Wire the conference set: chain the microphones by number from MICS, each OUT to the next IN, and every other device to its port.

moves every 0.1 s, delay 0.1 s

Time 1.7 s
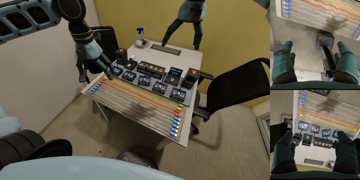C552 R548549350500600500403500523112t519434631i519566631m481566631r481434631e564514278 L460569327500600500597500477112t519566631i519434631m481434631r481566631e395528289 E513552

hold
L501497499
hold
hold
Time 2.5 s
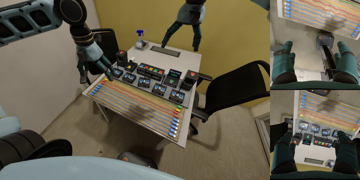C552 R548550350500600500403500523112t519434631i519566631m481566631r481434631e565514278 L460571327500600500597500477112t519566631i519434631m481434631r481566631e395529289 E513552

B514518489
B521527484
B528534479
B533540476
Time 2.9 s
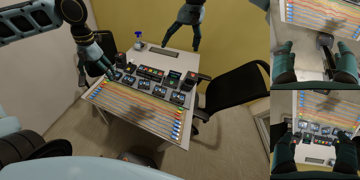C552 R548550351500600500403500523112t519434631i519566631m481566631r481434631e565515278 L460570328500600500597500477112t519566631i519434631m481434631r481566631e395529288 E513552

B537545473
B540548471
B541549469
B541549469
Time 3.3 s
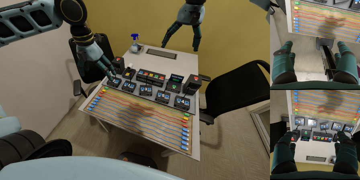C552 R548550350500600500403500523112t519434631i519566631m481566631r481434631e567514276 L460571327500600500597500477112t519566631i519434631m481434631r481566631e396529286 E513552

B540549470
B538546472
B534541475
B529535478
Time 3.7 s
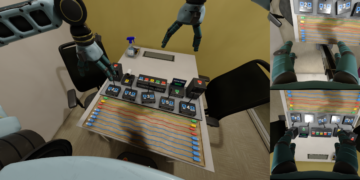C552 R548550350500600500403500523112t519434631i519566631m481566631r481434631e567514275 L460571327500600500597500477112t519566631i519434631m481434631r481566631e397529286 E513552

B523529482
B517521487
B510513493
hold
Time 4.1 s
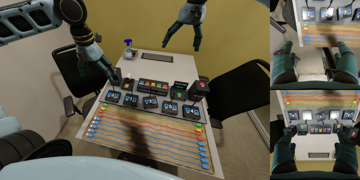C552 R548550350500600500403500523112t519434631i519566631m481566631r481434631e567513275 L460571326500600500597500477112t519566631i519434631m481434631r481566631e396528287 E513552

hold
hold
hold
hold
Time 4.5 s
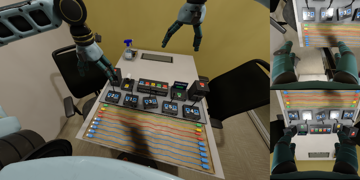C552 R548550350500600500403500523112t519434631i519566631m481566631r481434631e565514278 L460570327500600500597500477112t519566631i519434631m481434631r481566631e394529290 E513552

hold
hold
hold
hold
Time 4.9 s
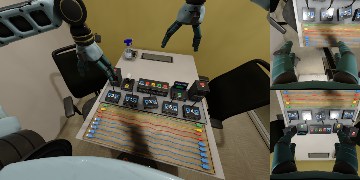C552 R548550350500600500403500523112t519434631i519566631m481566631r481434631e565514277 L460571327500600500597500477112t519566631i519434631m481434631r481566631e395529289 E513552

hold
hold
hold
E496502
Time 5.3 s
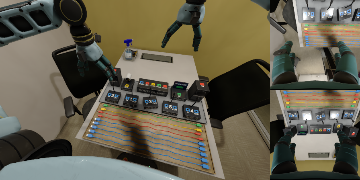C552 R548550350500600500403500523112t519434631i519566631m481566631r481434631e565514278 L460571327500600500597500477112t519566631i519434631m481434631r481566631e395529289 E513552

E480509
E458518
E446523
E455519
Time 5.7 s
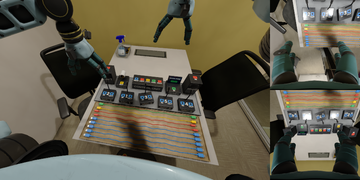C555 R535549355500600500401500513112t519434631i519566631m481566631r481434631e560513285 L450570323500600500599500488112t519566631i519434631m481434631r481566631e389528279 E507554

hold
hold
hold
hold
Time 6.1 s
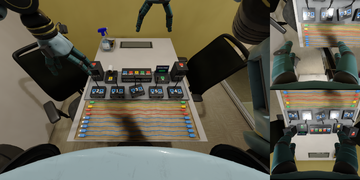C558 R519548359500600500400500500112t519434631i519566631m481566631r481434631e553512292 L439569317500600500600500500112t519566631i519434631m481434631r481566631e384527265 E500557

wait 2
R504501498t500502500i500498500m500498500r500502500 L500501499500503501500t500498500i500502500m500502500r500497500
R506503498500499499500t500512500i500488500m500488500r500512500 L498503500500508501500t500488500i500512500m500512500r500488500
R510505499499498499500 L496506501500514502500t500488500i500512500m500512500r500488500
R513507499499498498500t500511500i500489500m500489500r500511500 L494508502500521502500t500489500i500511500m500511500r500489500
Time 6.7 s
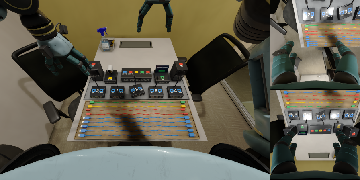C558 R520549359501600500400501500101t519442632i519559632m481559632r481441632e553512292 L438569317499600500600501495102t519559632i519440632m481440632r481559632e384527265 E500557

R516510499498497498500t500511499i500490499m500490499r500510499 L491511502500527503500t500489500i500511500m500511500r500489500
R520512499498496497500t500511500i500489500m500489500r500511500 L489513503499533504500t500489500i500511500m500511500r500489500
R524515499497495496500t500511500i500489500m500489500r500511500 L488515502499536505500t500489500i500511500m500511500r500489500
R528517499496495495500t500512500i500488500m500488500r500512500 L487516503499537505500t500489500i500511500m500511500r500489500
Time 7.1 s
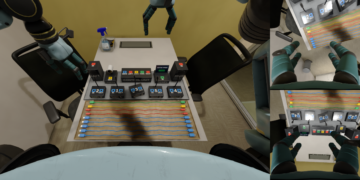C558 R525552359504600498400503496075t519455631i519547631m481547631r481453631e556512293 L435573318496600500593504464075t519545631i519454632m481454632r481546631e383529266 E500557

R531519498496494495500t500512500i500489500m500489500r500511500 L487515502498537505500t500489500i500511500m500511500r500489500e498505499
R532521497496493495500t500512500i500489500m500489500r500511500e519508505 L487515502497537505500t500489500i500511500m500511500r500489500e498504499
R533521497496493495500t500512500i500488500m500488500r500512500 L487515501497537505500t500488500i500512500m500512500r500488500e499504500
R534522496495492495500t500512500i500488500m500488500r500512500 L488515501496538505500t500488500i500512500m500512500r500488500
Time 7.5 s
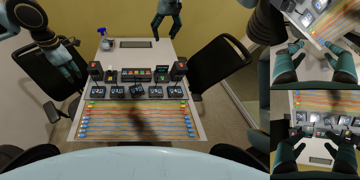C558 R535559359509599494401509489047t519470631i519534631m481534631r481466631e562513293 L430578319491600500570507429049t519531631i519466632m481466632r481534632e382531265 E500557

R534522495495492495500t500506500i500488500m500488500r500512500 L487515501496538506500t500494500i500513500m500513500r500488500
R533522494495492495500t500504500i500494500m500494500r500506500 L487515501495537506500t500495499i500506499m500506499r500494499
R533522493495492495500i500498499m500498499r500502499 L487515500495537505500
R533522493495491495500t500511497i500487496m500487496r500513496 L487514500494537505500t500488497i500514495m500514495r500486495
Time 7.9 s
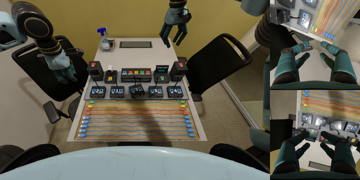C558 R546566358516598489403513479027t519479631i519522631m481522631r481478631e568515294 L425584320485599500534506406028t519522631i519478631m481478631r481522631e381534265 E500557

R533523492495491495500t500501499i500498499m500498499r500502499e520511501 L487514499494537505500t500499500i500502500m500502500r500498500
R532523491495490496500t500508497i500486496m500486496r500514496e521512501 L487514499493537505500t500488496i500520493m500520493r500480493e499503499
R532522490495490496500t500496501i500503501m500503501r500497501 L487514499492537506500t500504501i500496502m500496502r500504502
R532522489494490496500i500504502m500504502r500496502 L487514498492537506500
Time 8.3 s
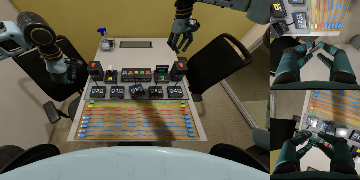C558 R556574356522596485407516468011t519486629i519513629m481513629r481487629e575517294 L421589320480598501493499400007t519512629i519490628m481490628r481510628e380536264 E500557

R531522488494489496500 L487514498491536506500
R531522488494489496500 L487513497491536505500t500503501
R531522487494489496500e521511497 L487513497490536505500
R530522486494489497500e522513497 L487513497490536505500
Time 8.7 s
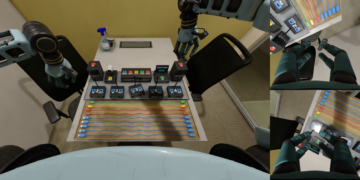C558 R567581353528594482412518456021t519481631i519519631m481519631r481481631e582519293 L416593320474597501453488412022t519519631i519481631m481481631r481519631e379538263 E500557

R530522485495488497500e523512495 L487513497489536505500
R530522484495488497500 L488513497489536506500
R529522483494487497500 L488512496488536506500
R528522482494487497500e522513493 L487512496488536506500
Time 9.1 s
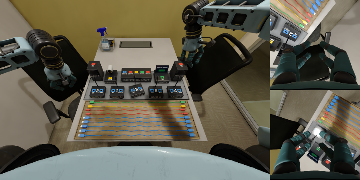C558 R576588348534592481420518443022t519481631i519519631m481519631r481481631e590523291 L411598320469595501424475440023t519519631i519481631m481481631r481519631e378540262 E500557

R528522482494486497500e522514492 L487512496487535505500
R528522481494486498500e522513491 L488512495486535505500
R528522480494486498500e523515489 L488511495486535505500
R527521479494485498500e524517488 L488511495486535505500
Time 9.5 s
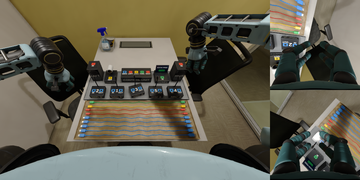C558 R586596342540590480430515430022t519481631i519519631m481519631r481481631e597526288 L407602318463593500409464479023t519519631i519481631m481481631r481519631e378541261 E500557

R526521478494485498500e523514486 L488511495485534505500
R525521476494484498500e523514484 L488511494485534505500
R524520475494484498500e523517483 L487511494484534506500
R524520474495483498500 L488511494484534505500
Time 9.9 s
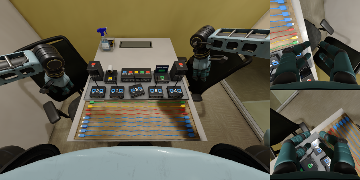C558 R594603335545587482444512418022t519481631i519519631m481519631r481481631e605531283 L403606317458591500411459522023t519519631i519481631m481481631r481519631e377542259 E500557

R523518474495482498500e524519478 L488510494483534505500
R522518472495482498500e523518476 L488510493483533505500
R521517471495482498500 L488510493482533505500
R520516471495481498500 L488509493482533505500
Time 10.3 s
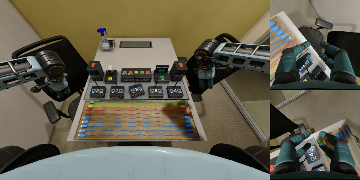C558 R602609327550585486462508408022t519481631i519519631m481519631r481481631e614537275 L398610315453588500430463561023t519519631i519481631m481481631r481519631e376544258 E500557

R518514471495481498500e519517471 L489509493482533505500
R515512472496482498500e517520471 L489509493481532505500
R513509474496484498500e516520470 L489509493481532505500e498509497
R511507477497486498500 L489509493481531505500e499508497
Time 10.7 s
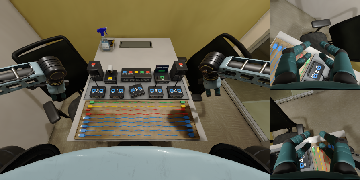C558 R608614318554584493482503402022t519481631i519519631m481519631r481481631e621542265 L395613314448586500460476588023t519519631i519481631m481481631r481519631e376545257 E500557

R509506480498488498500 L489508492482529505500
R507504484498490498500 L491506493484525504500
R505503487499493498500 L493505495487519503500
R503502491499495499500 L495503496491514502500
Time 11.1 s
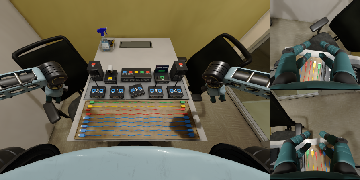C558 R611616313557582499496501400022t519481631i519519631m481519631r481481631e625547256 L391615312444583500490494599023t519519631i519481631m481481631r481519631e375547256 E500557

R501501494
L499501498498504501500
hold
hold
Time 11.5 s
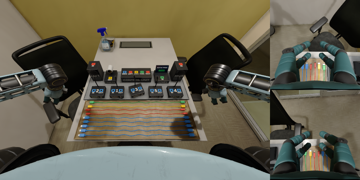C558 R611616311557582500499500400022t519481631i519519631m481519631r481481631e625548254 L390616311443582500500500600023t519519631i519481631m481481631r481519631e375548255 E500557

hold
hold
L500499499
R501499498 L500499498
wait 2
L500499499
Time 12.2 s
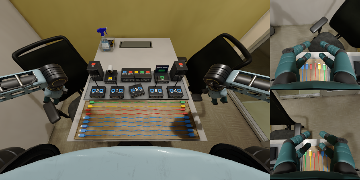C558 R611616311557582500499500400022t519481631i519519631m481519631r481481631e625548253 L390616311442582500500500600023t519519631i519481631m481481631r481519631e375548255 E500557

hold
hold
R494500496500499498500e500503505 L506500496500500502500
R487500492500499496500 L513500493500500504500
R475503487500500492500 L525503487500500507500
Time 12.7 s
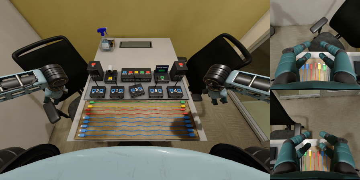C558 R611616310558581500500500400022t519481631i519519631m481519631r481481631e625548253 L391616311442581500500500600023t519519631i519481631m481481631r481519631e375548255 E500557

R465507483500500489500 L535507483500500511500
R456515479500500485500 L544515479500500514500
R451523476500500483500 L549524477500500517500
R452534477500500481500 L548535477499500518500
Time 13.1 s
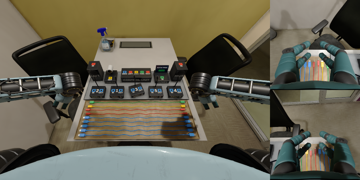C558 R599619305568573500500500400022t519481631i519519631m481519631r481481631e622549264 L402619306432573500500500600023t519519631i519481631m481481631r481519631e379547266 E500557

R456544479500500481500 L544544479500500519500e562533569
R463552482500500481500 L537552482500500519500e564543557
R470555485500500482500e437547545 L531555486500500518500e564550542
R478551489500500484500e443543531 L523551490500500515500
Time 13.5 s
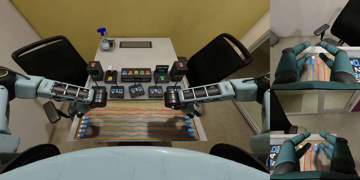C558 R586633298583556500500500400022t519481631i519519631m481519631r481481631e605558285 L416633299417556500500500600023t519519631i519481631m481481631r481519631e397556288 E500557

R485542493500499487500 L515543493500500512500
R491530496500499492500 L508531495500501508500
R496520498500500496500 L503520497
R500511499 L500511498500500502500
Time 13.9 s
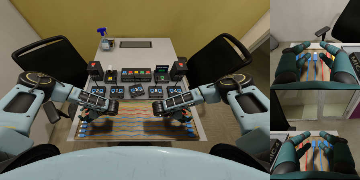C558 R581646296590543500500500400022t519481631i519519631m481519631r481481631e589571294 L420646297410543500500501600023t519519631i519481631m481481631r481519631e413570295 E500557

L499506499
R501502499
R501501499
hold
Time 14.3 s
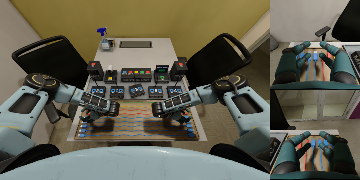C558 R582648296591542500500500400022t519481631i519519631m481519631r481481631e587573294 L420648297409542500500501600023t519519631i519481631m481481631r481519631e415573295 E500557

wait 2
R500501499t500504501i500495500m500495500r500505500 L500502499t500495500i500505500m500505500r500495500
R500504500 L501504500
R500509500501499500500t500502500i500498500m500498500r500502500 L503509500t500499500i500501500m500501500r500499500
R500513500t500511495i500483493m500483493r500517493 L504513500501501500500t500489496i500518493m500518493r500483493
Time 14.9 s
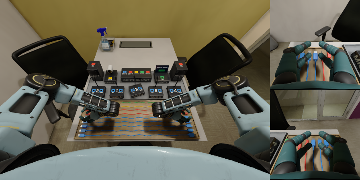C558 R582649296591542500500500400016t519484631i519516631m481516631r481484631e587573294 L420649297409542500500501600016t519516631i519484631m481484631r481516631e415573295 E500557

R500516500t500502500i500499500m500499500r500501500 L505517500t500499499i500502499m500502499r500498499
R500518500500499500500t500499501 L506518500t500489496i500517493m500517493r500483493
R500518500 L506518501t500504502i500494503m500494503r500506503
R500517500500499500500i500503501m500503501r500497501 L506517500i500493503m500493503
